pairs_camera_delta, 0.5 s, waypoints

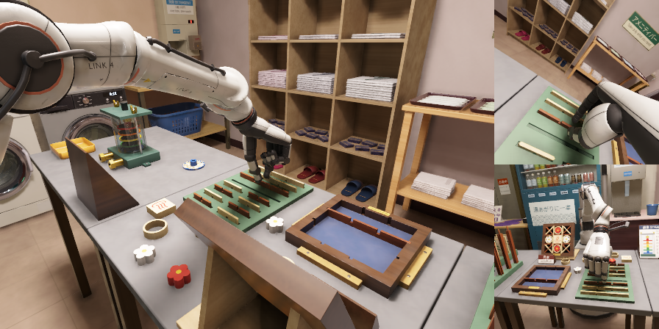R 46 28 844, 2 91 41, 77 -28 58, 1, tips 21 50 177, 23 83 178, 9 62 105, -14 57 94, -30 56 85. Base. Camera 416, -2 -92 -40

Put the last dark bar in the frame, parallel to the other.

position x=+0 y=+15 z=+8 grip=-1 thumb thumb_x=+0 thumb_y=+8 thumb_z=+0 index index_x=+0 index_y=-7 index_z=+0 middle middle_x=+0 middle_y=+0 middle_z=+0 ring ring_x=+0 ring_y=+0 ring_z=+0 little little_x=+0 little_y=+0 little_z=+0 | base forward=+0 left=+0 turn_left=+0.0
